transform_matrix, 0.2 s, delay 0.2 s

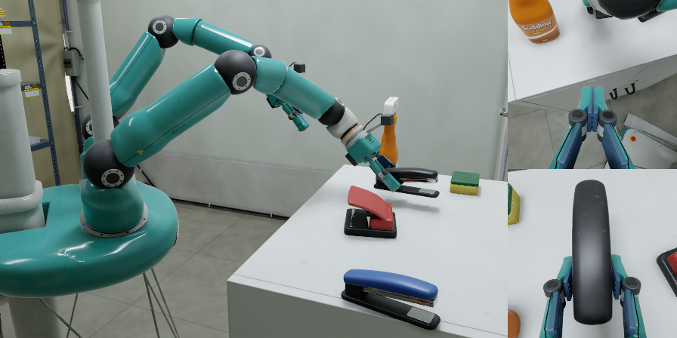R 701 -337 53, 46 -59 -67, -79 -62 0, 37. L 571 -87 155, 30 -61 -73, -90 -44 0, 0. Camera 32 -1241 421, 31 90 -29, 94 -33 -2
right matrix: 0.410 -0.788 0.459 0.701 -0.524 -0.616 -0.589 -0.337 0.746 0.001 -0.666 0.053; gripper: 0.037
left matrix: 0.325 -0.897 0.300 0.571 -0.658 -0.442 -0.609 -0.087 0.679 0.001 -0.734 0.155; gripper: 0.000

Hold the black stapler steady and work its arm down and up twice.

right matrix: 0.534 -0.599 0.596 0.665 -0.398 -0.801 -0.448 -0.317 0.746 0.002 -0.666 0.057; gripper: 0.028
left matrix: 0.325 -0.897 0.300 0.571 -0.658 -0.443 -0.609 -0.087 0.679 0.000 -0.734 0.155
